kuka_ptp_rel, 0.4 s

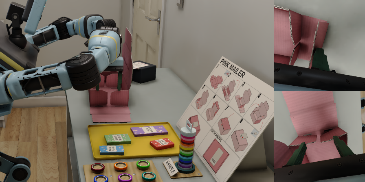R joints 145 22 -85 93 105 -101 -14, 524 -73 82, 0 -2 -100, -100 5 0, 75. L joints 146 42 -90 98 104 -100 55, 543 217 64, -1 1 -100, 4 100 1, 0. Torso joints 204. Base. Camera 330 -1576 599, 19 92 -33, 98 -19 5

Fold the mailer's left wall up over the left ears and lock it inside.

R: PTP_REL {A1 -0.06, A2 -0.16, A3 -0.06, A4 -0.33, A5 -0.05, A6 -0.02, A7 -0.19}
R: GRIP(75.1)
L: PTP_REL {A1 -3.39, A2 4.43, A3 -0.75, A4 1.87, A5 -3.29, A6 2.10, A7 -3.09}
L: GRIP(0.5)
